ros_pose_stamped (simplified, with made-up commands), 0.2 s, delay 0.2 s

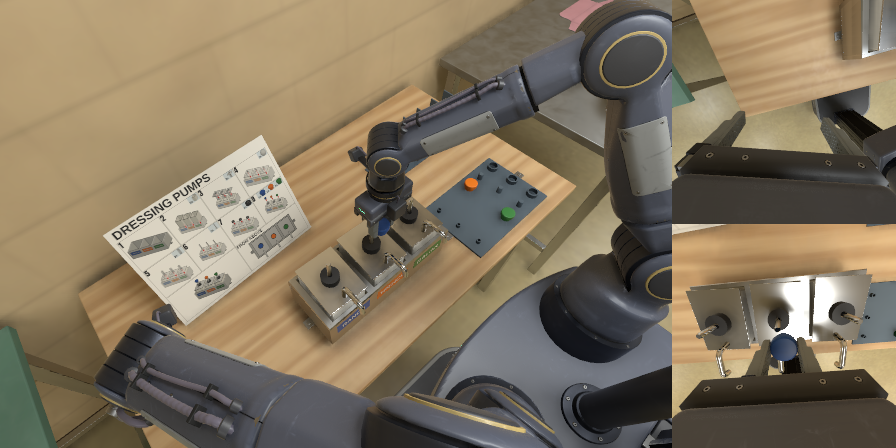R 448 18 240, 0 0 -100, 0 -100 0, 36. L 359 448 303, 0 0 -100, -35 -94 0, 110. Base. Camera 157 346 906, 45 -32 -83, -64 -76 -5
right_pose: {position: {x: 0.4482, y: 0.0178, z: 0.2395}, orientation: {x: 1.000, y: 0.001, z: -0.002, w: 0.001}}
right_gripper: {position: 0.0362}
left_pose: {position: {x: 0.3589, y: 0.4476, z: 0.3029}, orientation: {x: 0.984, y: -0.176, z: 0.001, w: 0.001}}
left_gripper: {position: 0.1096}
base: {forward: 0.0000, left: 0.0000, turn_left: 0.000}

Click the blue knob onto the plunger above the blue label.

right_pose: {position: {x: 0.4609, y: 0.1270, z: 0.2569}, orientation: {x: 1.000, y: 0.001, z: 0.000, w: -0.001}}
right_gripper: {position: 0.0240}
left_pose: {position: {x: 0.3587, y: 0.4477, z: 0.3029}, orientation: {x: 0.984, y: -0.176, z: 0.001, w: 0.001}}
base: {forward: 0.0000, left: 0.0001, turn_left: 0.000}
